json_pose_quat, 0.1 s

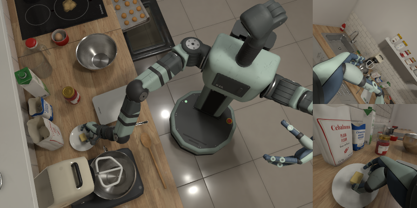R 568 -534 952, 57 -39 -72, -56 -83 0, 35, tips 13 6 104, 13 70 105, 5 37 62, -8 34 55. L 409 131 1572, 0 -100 -7, -90 -3 42, 81, tips 13 10 103, 18 -89 104, 3 -89 105, -11 -90 102. Camera 658 -88 2235, -29 -14 -95, -44 90 0
{"right": {"position": [0.568, -0.534, 0.952], "rotation": [0.110, 0.888, -0.271, 0.356], "gripper": 0.035, "thumb": [0.013, 0.006, 0.104], "index": [0.013, 0.070, 0.105], "middle": [0.005, 0.037, 0.062], "ring": [-0.008, 0.034, 0.055]}, "left": {"position": [0.409, 0.131, 1.572], "rotation": [0.574, 0.619, -0.392, 0.365], "gripper": 0.081, "thumb": [0.013, 0.010, 0.103], "index": [0.018, -0.089, 0.104], "middle": [0.003, -0.089, 0.105], "ring": [-0.011, -0.090, 0.102]}}

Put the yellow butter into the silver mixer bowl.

{"right": {"position": [0.575, -0.539, 0.938], "rotation": [0.109, 0.887, -0.268, 0.359], "gripper": 0.029, "thumb": [0.013, 0.009, 0.104], "index": [0.013, 0.065, 0.105], "middle": [0.006, 0.037, 0.063]}, "left": {"rotation": [0.574, 0.619, -0.393, 0.365]}}
